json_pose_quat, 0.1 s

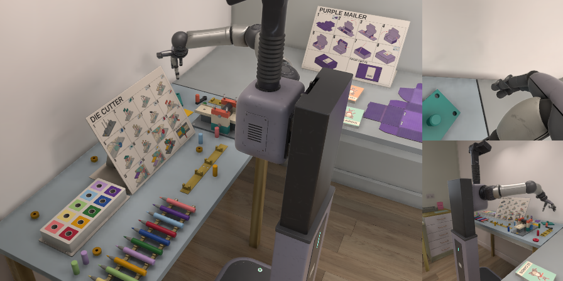R 596 -384 143, 0 0 -100, 64 -77 0, 81, tips 12 -10 103, 20 89 104, 5 88 105, -8 34 55. Base. Camera -320 1019 1007, 38 -71 -59, -88 -47 0
{"arm": {"position": [0.596, -0.384, 0.143], "rotation": [0.000, -0.940, -0.341, 0.001], "gripper": 0.081, "thumb": [0.012, -0.010, 0.103], "index": [0.020, 0.089, 0.104], "middle": [0.005, 0.088, 0.105], "ring": [-0.008, 0.034, 0.055]}, "base": [0.000, 0.000, 0.000]}

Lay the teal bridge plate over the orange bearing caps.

{"arm": {"position": [0.596, -0.383, 0.138], "gripper": 0.070, "thumb": [0.012, 0.003, 0.104], "index": [0.020, 0.077, 0.105], "middle": [0.005, 0.080, 0.105]}}
